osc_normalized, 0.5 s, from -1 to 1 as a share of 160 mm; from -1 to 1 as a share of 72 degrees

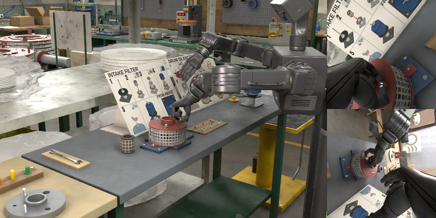R 491 -125 232, 53 -8 -84, 16 99 0, 72, tips 13 -3 104, 18 82 105, 4 81 105, -11 82 102, -23 82 89. L 506 60 84, 9 16 -98, -87 49 0, 2, tips 14 -29 90, 16 -51 90, 5 -36 59, -8 -34 53, -18 -33 48. Base. Camera 389 1690 614, 11 -95 -28, -99 -12 1

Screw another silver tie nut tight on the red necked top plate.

[-0.001, 0.002, 0.001, 0.000, 0.000, 0.000, -0.79, 0.000, 0.000, 0.000, 0.000, 0.000, 0.000, 0.000, 0.000, 0.000, 0.000, 0.000, 0.000, 0.000, 0.000, 0.000, 0.012, -0.009, -0.001, 0.001, 0.002, -0.617, 1.00, -0.010, 0.061, 0.051, -0.012, -0.056, 0.045, 0.000, -0.002, -0.017, 0.000, 0.000, -0.018, 0.000, 0.000, -0.014, 0.000, 0.000, 0.000]
